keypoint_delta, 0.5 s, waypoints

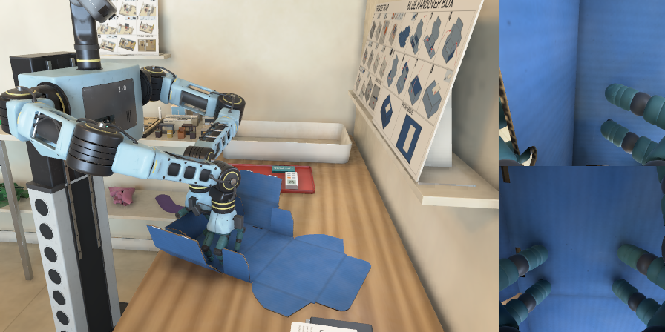R -62 586 910, 0 100 0, 44 0 90, 57, tips 18 -36 119, 19 38 119, -19 36 119, -19 -37 119. L -131 578 1014, 0 100 0, 89 0 -46, 33, tips 19 25 110, 19 -24 108, -19 -24 109, -19 25 110. Base. Camera 592, 0 35 94, 100 -1 0

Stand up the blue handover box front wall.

R497505500499500495502500504t500496501i500499500m500500500r500501500 L502516498489501503497498499t500500500i500500501m500501500r500500500 B500500500
